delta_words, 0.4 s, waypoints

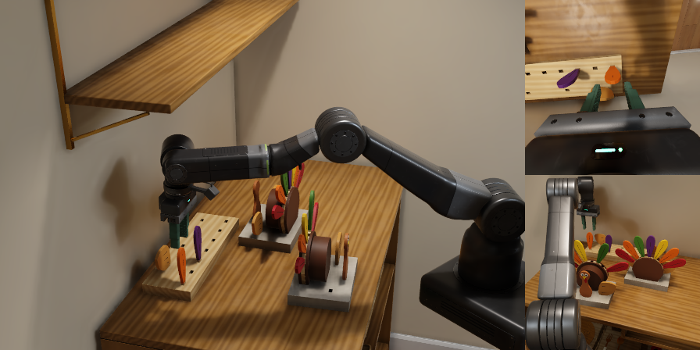R -214 884 1469, -5 100 2, -29 0 -96, 43. Base. Camera 1046, -1 44 90, 100 2 0

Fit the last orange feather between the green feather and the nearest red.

R down 54 near 1 tipaway 0
